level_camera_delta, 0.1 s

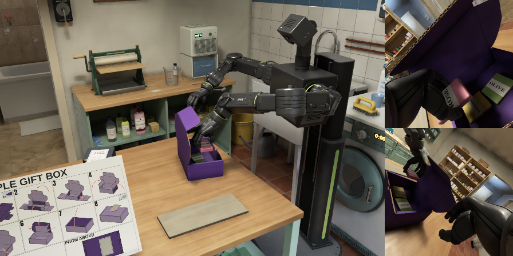R 3 593 1530, -28 91 -30, -62 -41 -67, 24, tips 13 21 104, 17 58 105, 3 58 106, -11 58 102, -23 59 92. L 30 631 1245, -3 100 -1, 98 3 21, 47, tips 13 -8 105, 17 -67 105, 3 -67 105, -11 -68 102, -23 -62 92. Base. Camera 765, -1 41 91, 100 3 0

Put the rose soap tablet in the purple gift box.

R500500500500500500499t500500500i500500500m500500500r500500500 L485498560501500496485t500477496i500513498m500509498r500502500l501501500 B500500500
